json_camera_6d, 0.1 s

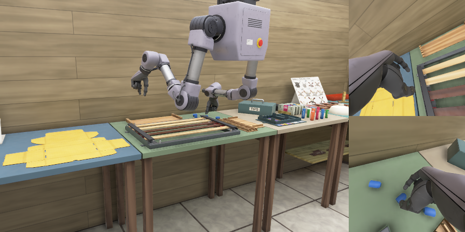R 255 -26 2013, -37 92 15, 42 2 91, 17, tips 15 24 124, 22 69 125, 5 43 75, -11 40 66, -27 38 59. L -187 -131 1489, 0 97 23, 68 17 -72, 26, tips 15 -18 124, 23 -75 125, 5 -43 74, -11 -40 66, -27 -38 59. Base. Camera 462, 0 -98 -22
{"right": {"position": [0.255, -0.026, 2.013], "rotation": [-0.831, -0.394, 0.393, 0.420, 0.020, 0.907], "gripper": 0.017, "thumb": [0.015, 0.024, 0.124], "index": [0.022, 0.069, 0.125], "middle": [0.005, 0.043, 0.075], "ring": [-0.011, 0.040, 0.066], "little": [-0.027, 0.038, 0.059]}, "left": {"position": [-0.187, -0.131, 1.489], "rotation": [0.735, -0.150, 0.661, 0.678, 0.169, -0.715], "gripper": 0.026, "thumb": [0.015, -0.018, 0.124], "index": [0.023, -0.075, 0.125], "middle": [0.005, -0.043, 0.074], "ring": [-0.011, -0.040, 0.066], "little": [-0.027, -0.038, 0.059]}, "base": [0.000, 0.000, 0.000]}

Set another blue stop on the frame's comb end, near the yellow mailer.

{"right": {"position": [0.257, -0.027, 2.015], "rotation": [-0.854, -0.454, 0.255, 0.271, 0.032, 0.962], "gripper": 0.019, "thumb": [0.015, 0.023, 0.124], "index": [0.022, 0.070, 0.125], "middle": [0.005, 0.043, 0.075], "ring": [-0.011, 0.040, 0.066], "little": [-0.027, 0.038, 0.059]}, "left": {"position": [-0.187, -0.131, 1.489], "rotation": [0.735, -0.149, 0.661, 0.678, 0.170, -0.715], "gripper": 0.026, "thumb": [0.014, -0.019, 0.124], "index": [0.023, -0.075, 0.125], "middle": [0.005, -0.043, 0.074], "ring": [-0.011, -0.040, 0.066], "little": [-0.027, -0.038, 0.059]}, "base": [0.000, 0.000, 0.000]}
